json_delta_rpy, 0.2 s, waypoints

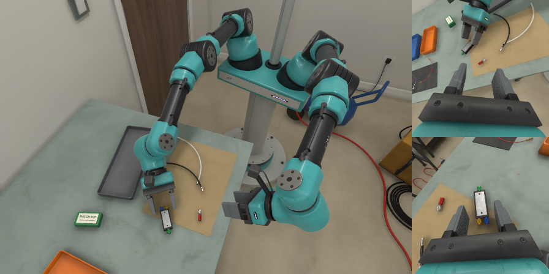R 929 47 33, 53 63 -57, 77 -64 0, 52. L 846 236 139, 18 -82 -55, -91 8 -42, 52. Camera 1128 330 773, -53 -34 -78, -55 83 0

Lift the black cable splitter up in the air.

{"right": {"position": {"x": 1.4, "y": 2.0, "z": -7.9}}, "left": {"position": {"x": 0.1, "y": 0.0, "z": -0.1}}}
